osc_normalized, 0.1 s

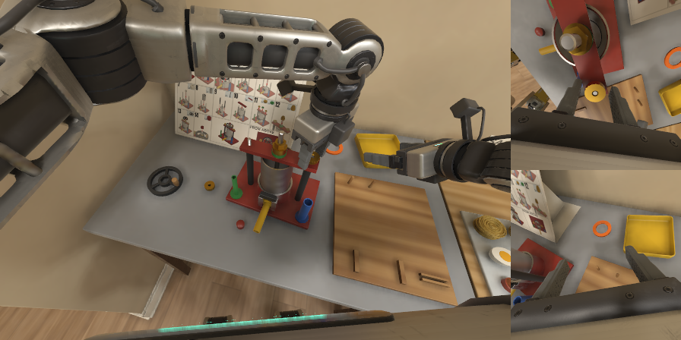R 402 -331 176, 73 18 -66, 24 -97 0, 90. L 382 -144 200, 1 0 -100, 58 -81 0, 44. Base. Head -4 54. Camera 113 -5 529, 59 -4 -81, -7 -100 0

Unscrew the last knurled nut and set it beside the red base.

[0.000, 0.000, 0.000, 0.000, 0.000, 0.000, -0.64, -0.004, 0.001, -0.001, 0.000, -0.001, -0.366, 0.20, 0.000, 0.000, 0.000, 0.000, 0.000]
